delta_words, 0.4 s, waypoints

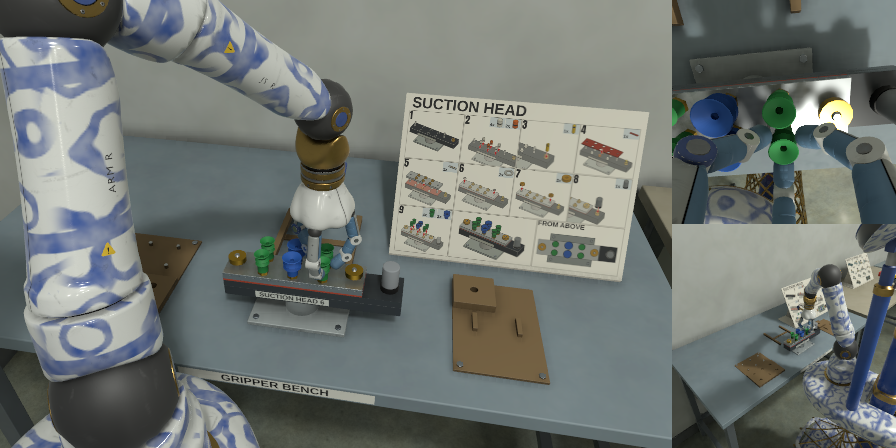R -12 525 613, 0 100 1, 71 1 -71, 22, tips 0 -20 146, 17 10 147, -16 9 146. Base. Camera 1494, 1 59 81, 100 -1 0

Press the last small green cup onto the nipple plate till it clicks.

R right 1 up 32 away 3 open 25t500488500i510506500m489507500
